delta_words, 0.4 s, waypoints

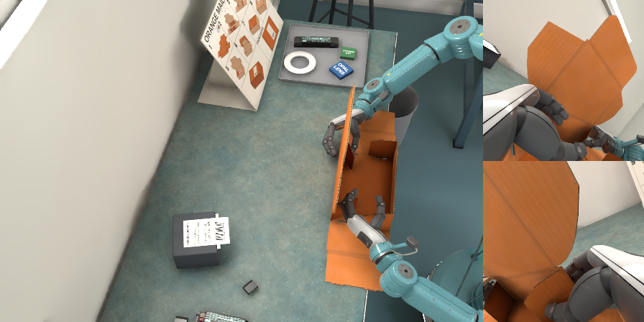R 222 1272 958, -8 28 -96, -100 -1 8, 33, tips 15 22 125, 21 70 126, 4 70 126. L 259 1228 775, 26 8 96, 95 14 -27, 45, tips 21 -18 124, 21 -79 125, 6 -79 126. Base. Camera 2114, -4 80 59, 100 5 0

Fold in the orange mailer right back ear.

R right 7 down 1 away 28 ccw 4 open 16t500490500i500508500m500509500 L down 9 away 1 tipright 1 open 4t495503500i500500500m498500500 B500500500
